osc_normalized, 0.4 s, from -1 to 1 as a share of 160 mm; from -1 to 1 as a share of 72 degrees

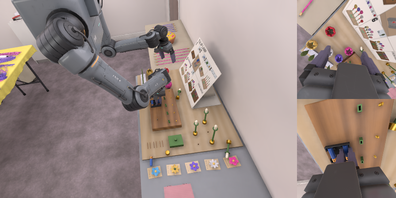R 312 38 53, 0 0 -100, 100 0 0, 13. L 423 281 215, 17 1 -99, 61 -78 10, 94. Base. Camera 293 -759 928, -4 69 -72, 99 -8 -13

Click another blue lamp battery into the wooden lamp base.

[0.000, 0.000, 0.006, 0.000, 0.000, 0.000, 0.49, 0.000, 0.000, 0.000, 0.000, 0.000, 0.000, -1.00, 0.000, 0.000, 0.000]
